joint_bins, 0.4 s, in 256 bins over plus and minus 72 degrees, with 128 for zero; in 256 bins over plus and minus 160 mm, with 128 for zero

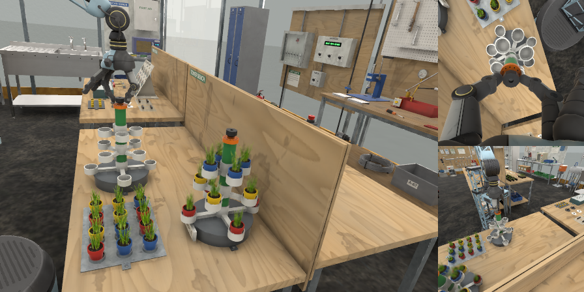R joints 61 15 30 105 -9 61 -153, 535 -339 1128, 0 0 -100, -58 81 0, 34, tips 0 -30 176, 30 124 157, 0 27 178, -30 125 157. Torso joints 475. Camera -15 -1368 1408, 69 62 -37, 69 -72 10

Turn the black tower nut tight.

128 128 127 128 128 128 130 21 128 140 124 128 120 134 128 111 122 128 120 134 128
